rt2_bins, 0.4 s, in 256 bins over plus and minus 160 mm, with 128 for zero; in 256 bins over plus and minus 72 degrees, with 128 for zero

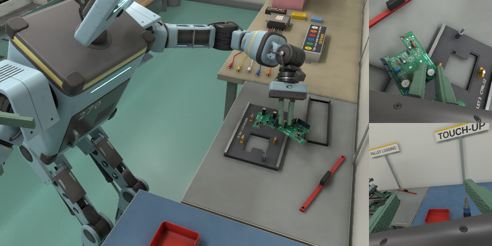R 331 -412 1207, 90 44 -7, 44 -90 -1, 110. L 622 286 929, 27 -58 -77, -91 -41 -1, 15. Camera 835 -645 1624, -42 66 -62, 84 54 1

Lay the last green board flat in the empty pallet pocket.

0 128 128 128 128 128 128 0 97 114 128 129 127 70 234
